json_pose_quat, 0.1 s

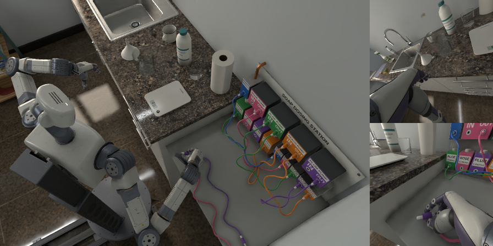R 341 -387 34, 18 56 -81, 95 -31 0, 0, tips 12 36 124, 27 55 126, 6 44 68, -10 40 61, -21 40 55. L 402 199 272, 0 0 -100, -100 0 0, 96, tips 15 12 123, 21 -106 124, 4 -106 125, -13 -107 122, -28 -104 102. Base. Camera -152 -688 1375, 42 26 -87, 47 -88 -4
{"right": {"position": [0.341, -0.387, 0.034], "rotation": [0.182, -0.770, -0.559, -0.248], "gripper": 0.000, "thumb": [0.012, 0.036, 0.124], "index": [0.027, 0.055, 0.126], "middle": [0.006, 0.044, 0.068], "ring": [-0.010, 0.040, 0.061], "little": [-0.021, 0.040, 0.055]}, "left": {"position": [0.402, 0.199, 0.272], "rotation": [0.000, 0.708, -0.707, 0.000], "gripper": 0.096, "thumb": [0.015, 0.012, 0.123], "index": [0.021, -0.106, 0.124], "middle": [0.004, -0.106, 0.125], "ring": [-0.013, -0.107, 0.122], "little": [-0.028, -0.104, 0.102]}, "base": [0.000, 0.000, 0.000]}

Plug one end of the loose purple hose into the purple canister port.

{"right": {"position": [0.345, -0.391, 0.048], "thumb": [0.019, 0.056, 0.117], "index": [0.019, 0.035, 0.117], "middle": [0.006, 0.044, 0.066], "ring": [-0.010, 0.040, 0.059], "little": [-0.021, 0.040, 0.054]}}
